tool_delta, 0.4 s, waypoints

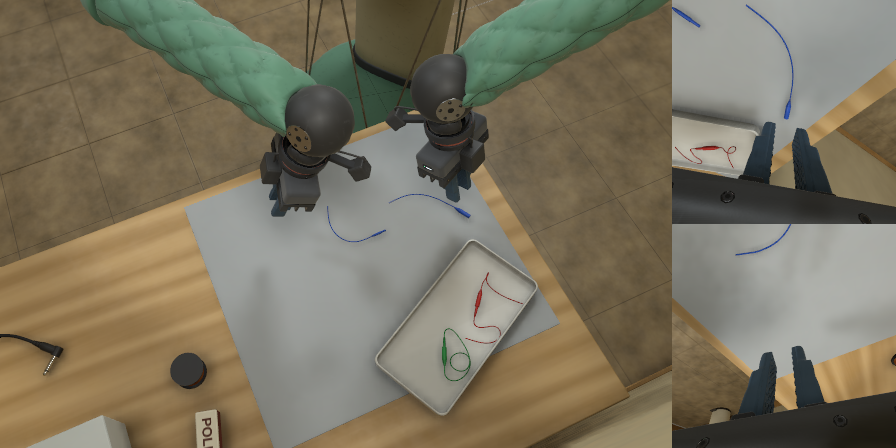R -98 819 422, -33 94 -5, 16 0 -99, 18. L 181 839 457, 23 96 -18, 65 -2 76, 19. Camera 914, -1 90 43, 100 1 0

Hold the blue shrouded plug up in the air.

R499500500 L503503500499500491500
